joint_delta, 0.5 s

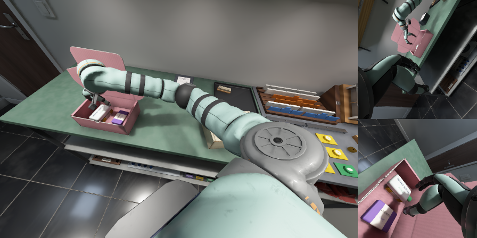R joints 72 26 -48 84 66 -93 48, 603 -15 122, 16 -21 -96, 81 59 0, 59, tips 13 3 105, 18 75 105, 3 76 106. L joints 71 129 -83 132 155 -31 -67, 356 369 173, 27 -2 -96, -57 81 -17, 43, tips 12 -11 104, 18 -67 105, 3 -67 105. Torso joints 247. Base. Head -36 47. Camera 119 -44 515, 45 -41 -79, -59 -80 8

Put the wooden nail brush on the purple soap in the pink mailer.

R403666529792587330719494t500504500i500496500m500498500 L500500499499501499499501t500500500i500500500m500500500 B500500500 E501500
